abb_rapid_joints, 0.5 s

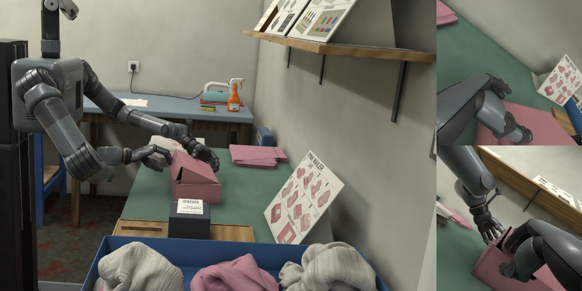R joints 40 35 -95 109 -54 -79 108, 457 65 81, 75 20 -64, 61 17 77, 29, tips 16 23 123, 26 69 125, 6 69 125, -15 70 121. L joints 20 51 -37 104 67 -24 80, 615 107 88, 9 -96 -28, -92 -18 35, 82, tips 29 3 123, 28 -95 125, 6 -96 124, -17 -95 121. Torso joints 643. Base. Camera 636 -1641 626, 1 97 -26, 100 1 8
T_ROB_R: MoveAbsJ [39.9,34.6,-94.6,109.0,-53.9,-79.2,108.3], vmax, fine, tool0;
T_ROB_R: g_MoveTo 29.0;
T_ROB_R: Set_thumb [16.5,23.5,123.2];
T_ROB_R: Set_index [25.5,68.9,124.8];
T_ROB_R: Set_middle [5.6,69.1,124.7];
T_ROB_R: Set_ring [-14.6,70.0,120.8];
T_ROB_L: MoveAbsJ [19.7,50.9,-37.1,104.1,67.3,-23.9,80.1], vmax, fine, tool0;
T_ROB_L: g_MoveTo 82.1;
T_ROB_L: Set_thumb [28.5,3.0,123.2];
T_ROB_L: Set_index [28.0,-95.2,124.7];
T_ROB_L: Set_middle [5.6,-95.9,124.2];
T_ROB_L: Set_ring [-16.9,-95.3,121.1];
Set_torso [642.8];
Set_base [0.0,0.0,0.0];

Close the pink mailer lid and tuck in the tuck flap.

T_ROB_R: MoveAbsJ [40.2,34.6,-94.1,108.8,-53.1,-78.5,108.1], vmax, fine, tool0;
T_ROB_R: g_MoveTo 32.0;
T_ROB_R: Set_thumb [16.6,23.3,123.2];
T_ROB_R: Set_index [25.5,70.7,125.3];
T_ROB_R: Set_middle [5.6,73.8,126.4];
T_ROB_R: Set_ring [-14.7,69.5,120.9];
T_ROB_L: MoveAbsJ [20.0,49.5,-35.5,105.0,62.2,-32.0,89.7], vmax, fine, tool0;
T_ROB_L: g_MoveTo 88.6;
T_ROB_L: Set_thumb [4.2,9.1,118.9];
T_ROB_L: Set_index [28.3,-94.9,125.2];
T_ROB_L: Set_middle [5.6,-96.8,124.8];
T_ROB_L: Set_ring [-16.8,-94.9,121.0];
